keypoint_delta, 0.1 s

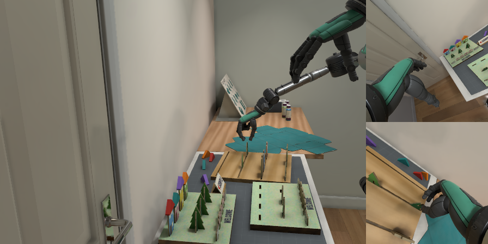R 276 513 1629, 0 100 1, -96 -1 28, 16, tips 15 31 125, 24 62 126, 6 62 126, -10 41 66, -22 40 59. L 296 115 779, 0 100 0, 98 0 -19, 96, tips 15 12 123, 21 -106 124, 4 -106 125, -13 -107 122, -28 -104 102. Base. Camera 621, -1 25 97, 100 4 0

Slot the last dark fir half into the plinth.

R500502501500501498500501498t500500500i500500500m500500500r500500500l500500499 L500500500 B500500500
